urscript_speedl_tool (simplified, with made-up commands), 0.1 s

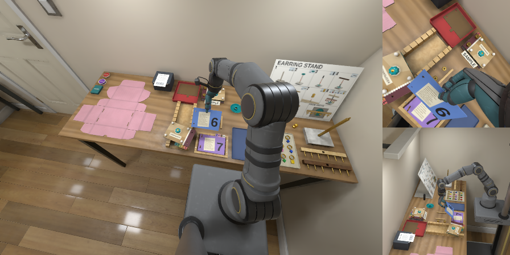R 79 555 421, -13 71 -69, 8 70 71, 0, tips 13 34 104, 17 44 105, 3 44 105. Base. Head 9 60. Camera 709, 0 86 50, 100 0 0

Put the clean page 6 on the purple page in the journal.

speedl(in_tool([-0.096, 0.054, 0.168, 1.09, 0.04, 0.00]), a=5)
rq_move(255)
set_thumb([0.000, 0.000, 0.000])
set_index([0.000, 0.000, 0.000])
set_middle([0.000, 0.000, 0.000])
set_base([0.000, 0.000, 0.00])
set_head([0.00, 0.00])
